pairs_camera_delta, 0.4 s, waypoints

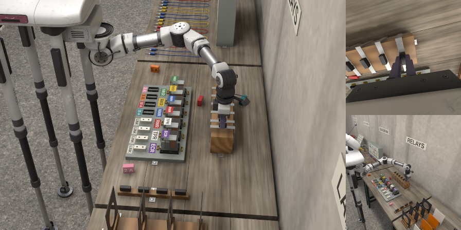R 204 36 1821, 0 78 63, -10 63 -77, 13. Base. Camera 1312, -1 -78 -63

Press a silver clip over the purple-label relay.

position x=-9 y=-67 z=-56 grip=-13
